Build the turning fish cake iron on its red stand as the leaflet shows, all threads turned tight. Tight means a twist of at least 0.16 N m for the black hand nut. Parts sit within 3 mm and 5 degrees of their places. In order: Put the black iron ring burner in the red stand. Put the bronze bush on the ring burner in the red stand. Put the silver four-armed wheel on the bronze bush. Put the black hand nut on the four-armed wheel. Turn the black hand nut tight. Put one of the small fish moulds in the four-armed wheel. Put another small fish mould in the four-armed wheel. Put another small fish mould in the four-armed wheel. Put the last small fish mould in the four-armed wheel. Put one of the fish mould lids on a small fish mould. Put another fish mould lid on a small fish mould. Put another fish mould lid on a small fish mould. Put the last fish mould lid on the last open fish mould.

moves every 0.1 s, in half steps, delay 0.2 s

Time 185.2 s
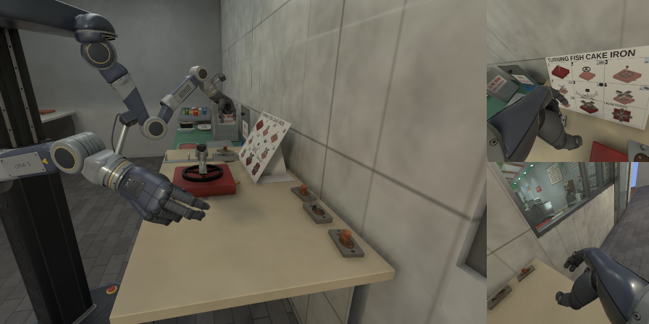C519 R477559361568558545555500417050t515514624i524579625m506580625r490541566l479539560e353553372 L482543538519597486440500420048t515496624i515411625m507457574r490460566l479461560e410545488

B489522518
B481535529
B475544536
B473548539
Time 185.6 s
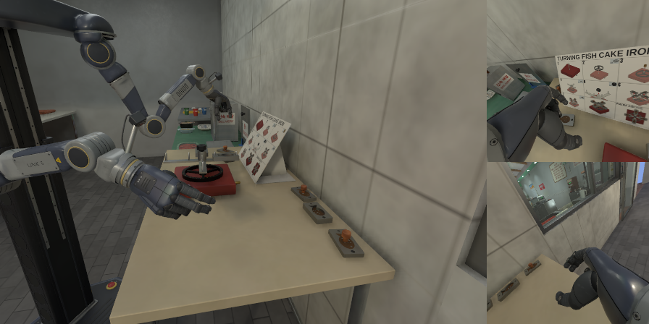C519 R479560369566557549558502419050t515514624i524579625m506580625r490541566l479539560e354553380 L478542545519597488443501418048t515497624i515411625m507457574r490460566l479461560e407545498

B475546538
B479538532
B486526522
B494512510
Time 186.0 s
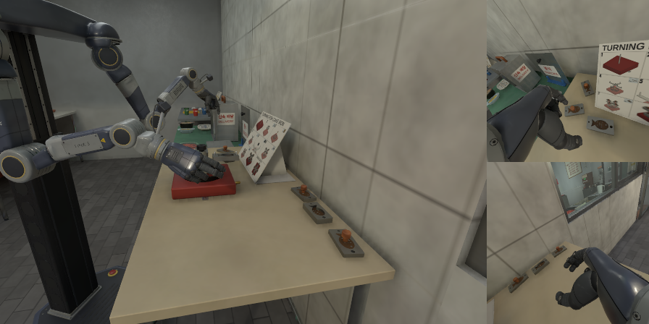C519 R480558413560558555568500426050t515514624i524579625m506580625r490541566l479539560e356553404 L459544588521597489453500412048t515496624i515411625m507457574r490460566l479461560e395545527

L500494488
hold
hold
L495500508500500500500
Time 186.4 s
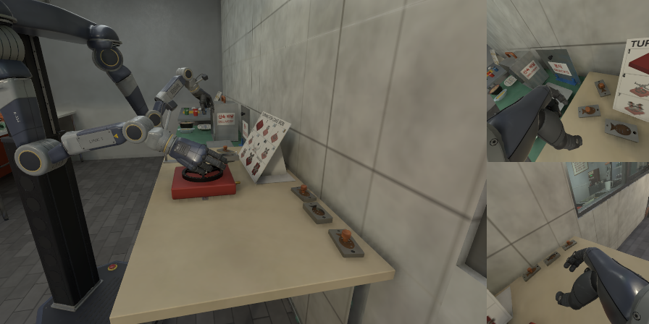C519 R481559424558557558570501429050t515514624i524579625m506580625r490541566l479539560e357553413 L452543599521597490457500410048t515496624i515411625m507457574r490460566l479461560e391545537

hold
L495500503
hold
hold
